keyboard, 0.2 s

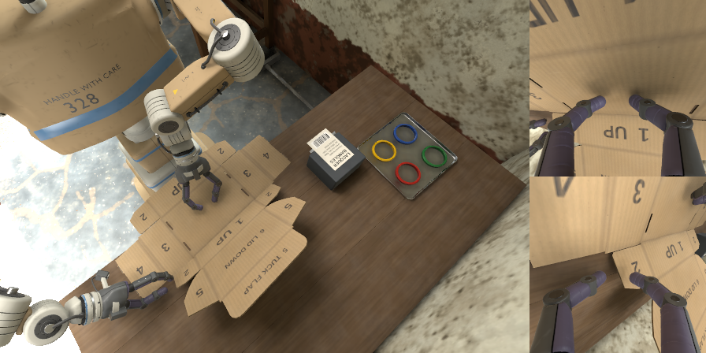R -276 720 -12, 66 71 26, 45 -64 62, 30, tips 0 -23 146, 0 23 147. L -192 743 212, 18 83 -53, 83 16 54, 29, tips 0 22 145, 0 -23 146. Base. Camera 1585, -3 93 36, 100 3 0

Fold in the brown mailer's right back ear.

R> d18 r1 w8 k1 q2 l1 x1 L> z12
